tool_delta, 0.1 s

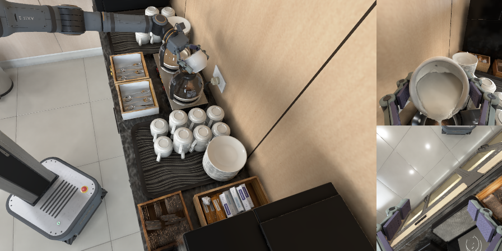R -234 682 -113, 0 100 0, 45 0 89, 106. L 106 671 680, 73 23 -65, -67 0 -74, 87. Camera 943, 8 86 50, 100 -10 0

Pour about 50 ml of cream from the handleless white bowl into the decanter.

R500500500500500500501 L501500499500505500487
